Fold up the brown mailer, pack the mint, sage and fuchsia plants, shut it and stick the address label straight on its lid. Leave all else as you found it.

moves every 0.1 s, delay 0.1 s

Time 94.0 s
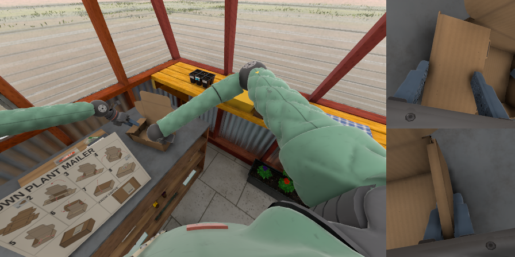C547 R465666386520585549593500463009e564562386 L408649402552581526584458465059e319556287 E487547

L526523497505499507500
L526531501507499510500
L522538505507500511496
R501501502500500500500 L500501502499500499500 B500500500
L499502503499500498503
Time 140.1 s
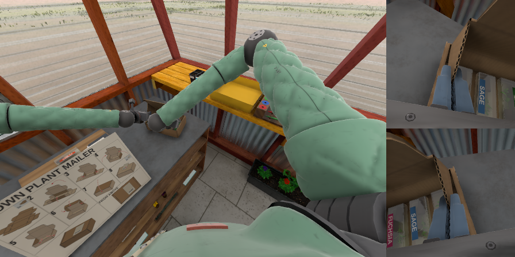C547 R475640402532557576590506458002e559537385 L428642420527549583596494473002e329553303 E487547

R501503497506500498500 L501505497505500498500
hold
R503498499
R502498499500501500500
hold
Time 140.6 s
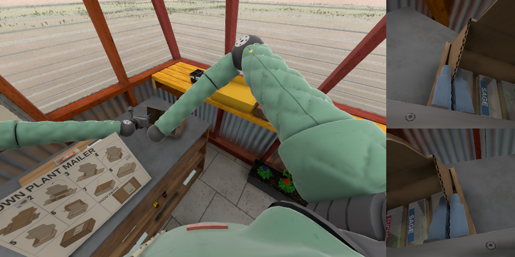C547 R475643401534546582591507458002e552540385 L428645419529537588596493472002e327563299 E487547

R500498499500501500513
hold
R501499499500500500500
hold
R500495493499499499500
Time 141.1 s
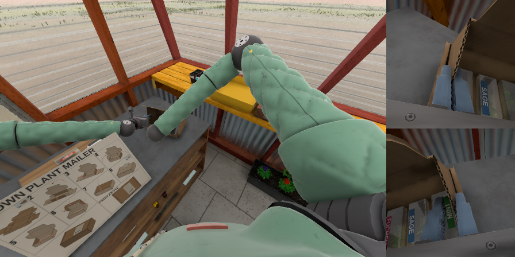C547 R475642401535546582590507458015e551540385 L428645419529537588596493472002e327564299 E487547

R497485477497495496500
R499476467494491491505e495478498
R510471472488486485500e504462495
R521471484482483480500e520454493
R526471492479483478500e529453491
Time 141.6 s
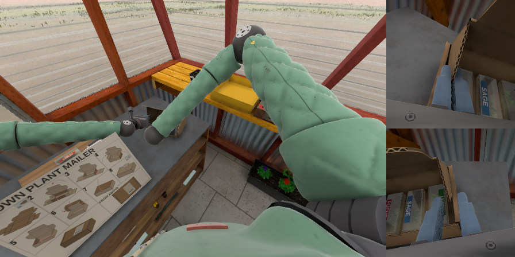C547 R477633390529552580596486474020e555524383 L428645419529537588596493472002e327564299 E487547

R523472499479482480520e535458490
R515474507476480486500e545462488
R508477513474479491500e552470487
R505477517473478493500e550477486
R504478519473478494500
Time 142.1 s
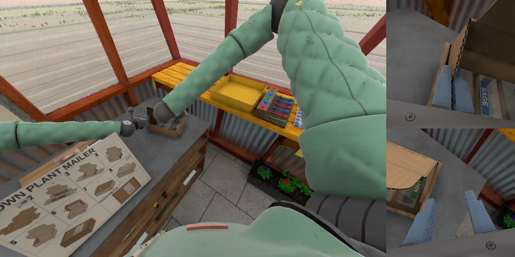C547 R484621392521573565590459517040e573507377 L428645419529537588596493472002e326564299 E487547

R502478519474479494500
R497480519475478495516
R485487518477479498500
R472494519478479500500
R462501518481480502500e478530516
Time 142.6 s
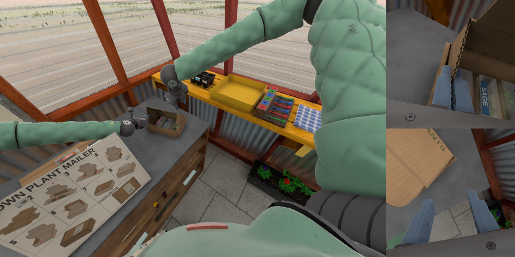C547 R481611402509595529568473568056e589503373 L427645419529537588596493472002e326564299 E487547

R454504518482480504500e469535518
R452505517482480505500e464541519
R459506512484483505500e465539516
R471508501489488503500
R483510490495494502500
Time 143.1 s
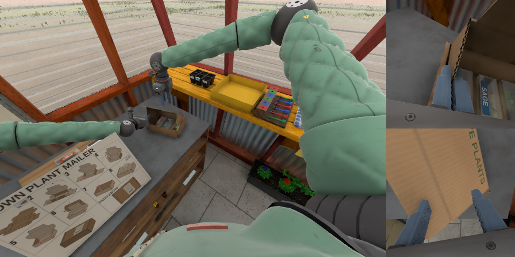C547 R457614412498600494538507592056e574521381 L428645418529537588596493472002e326564299 E487547

R491514485
R496518486499500501500
R498521490497500501500e491520505
R500521495497500501500e490521505
R501519499502500499500e490512503
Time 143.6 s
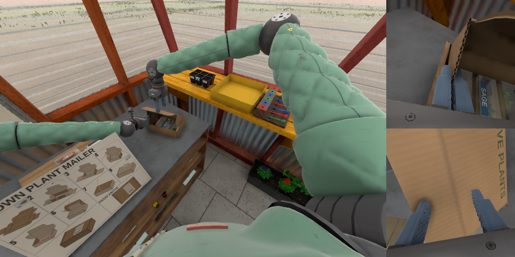C547 R453622406496599488535513593057e572526383 L428645419529537589596493472002e326565299 E487547

R502517502508500497500e488502501
R503512505513500496500
R505514507513501495500
R506519511509501496500
R507522514506501498506
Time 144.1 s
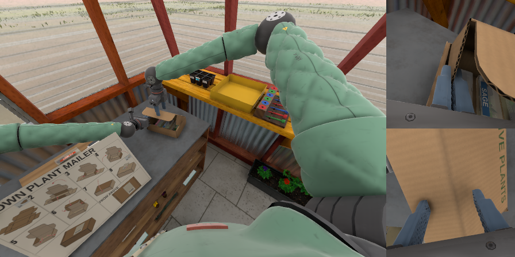C546 R452627407500600498535502594060e568524383 L428646420529535589596493472002e326567300 E487547

R507521514
hold
hold
hold
hold
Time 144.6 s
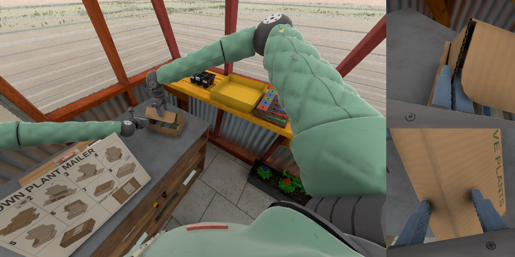C547 R454632409501600502535498594056e567526383 L428645419528537589596494473002e327564300 E487547

R503501500501500500510
hold
hold
R502500500502501499489
hold
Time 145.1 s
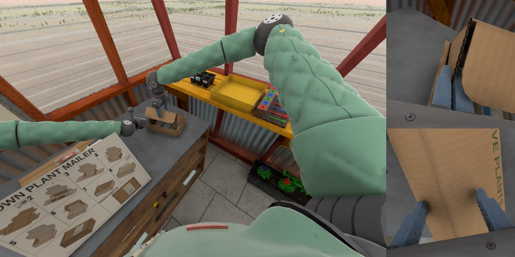C547 R454632409500600502535498594067e568526383 L428645419528538588596494473002e327564299 E487547

hold
hold
R501494497
R499489492501500500497 L502498497500502499513
R498488490498500501500
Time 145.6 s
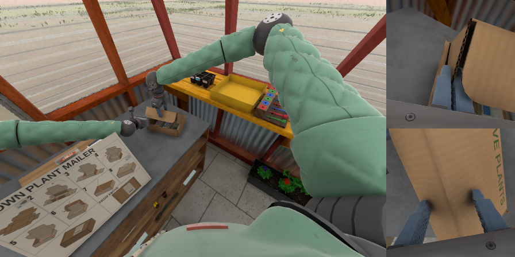C547 R454632409501600503535497594056e567525383 L428645419527538588596494473002e327563300 E487547

R499492493496500501500e497505501
hold
L502499500
R501499499 L501498499
L495492486500503503500
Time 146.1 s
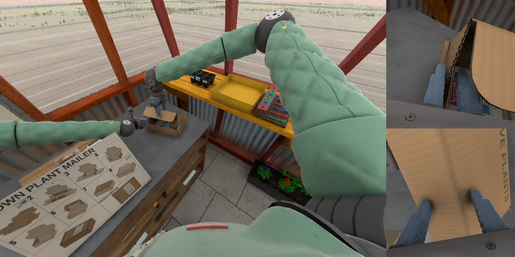C547 R453628406500600500535500594055e567524382 L428645418529538588596493472015e326563299 E487547

L486483470501507507500
R501498499 L479479483502511508500e486480478
L476483514503514508500e495483493
L484486538503517509500
L496491544501519509500
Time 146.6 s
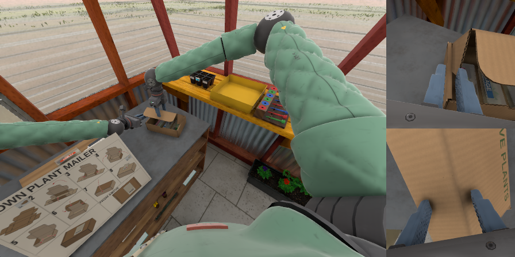C546 R453629407500600500535500594055e568524383 L418639418539539583589506455015e322555293 E487547

L507491545500521509500
L514492543499521508526
L521495538497521507500
L528497535496521507540
L534502531495521508539e541510550
